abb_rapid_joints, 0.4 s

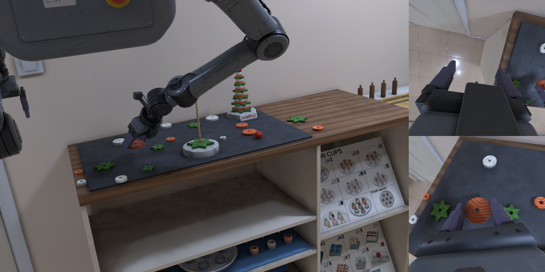R joints 29 50 -81 107 4 -36 -121, 451 -130 67, 62 34 -71, 48 -88 0, 59. L joints 9 -5 4 111 -18 -103 13, 512 228 210, 29 0 -96, 0 -100 0, 94. Torso joints 682. Base. Camera -824 73 513, 89 -31 -34, -36 -93 -10
T_ROB_R: MoveAbsJ [29.2,49.8,-81.0,106.9,3.7,-36.4,-120.9], vmax, fine, tool0;
T_ROB_R: g_MoveTo 58.7;
T_ROB_L: MoveAbsJ [9.2,-4.7,3.7,111.1,-17.6,-103.5,12.9], vmax, fine, tool0;
T_ROB_L: g_MoveTo 94.0;
Set_torso [682.2];
Set_base [0.0,0.0,0.0];

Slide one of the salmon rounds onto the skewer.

T_ROB_R: MoveAbsJ [31.6,65.6,-76.5,121.2,-5.4,-34.9,-113.0], vmax, fine, tool0;
T_ROB_R: g_MoveTo 55.1;
Set_base [-0.1,-0.2,0.0];
